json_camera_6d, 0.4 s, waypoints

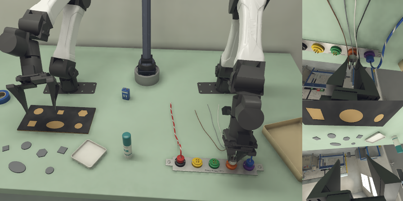R -334 25 843, 18 98 -10, 97 -16 19, 75. L 236 165 802, -3 96 29, 99 6 -10, 21. Camera 699, 0 -74 -67
{"right": {"position": [-0.334, 0.025, 0.843], "rotation": [-0.169, 0.129, 0.977, 0.969, -0.162, 0.189], "gripper": 0.075}, "left": {"position": [0.236, 0.165, 0.802], "rotation": [0.115, -0.283, 0.952, 0.993, 0.060, -0.102], "gripper": 0.021}}

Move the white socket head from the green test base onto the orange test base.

{"right": {"position": [-0.334, 0.025, 0.843], "rotation": [-0.169, 0.129, 0.977, 0.969, -0.162, 0.189], "gripper": 0.075}, "left": {"position": [0.236, 0.168, 0.805], "rotation": [0.101, -0.286, 0.953, 0.995, 0.050, -0.091], "gripper": 0.016}}
